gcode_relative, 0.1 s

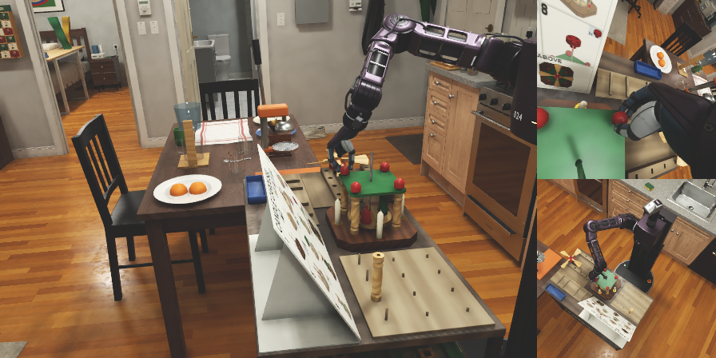R 519 -139 166, -21 14 -97, 80 -55 -25, 18, tips 13 24 104, 20 55 106, 5 54 105, -9 36 47, -18 35 43. Base. Camera 800 914 617, -6 -91 -40, -99 9 -5

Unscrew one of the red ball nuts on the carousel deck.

G91 G1 X-0.1 Y0.4 Z0.5 A-0.1 B0.0 C12.6 S3.1
M100 (middle) 0.2 1.2 0.1
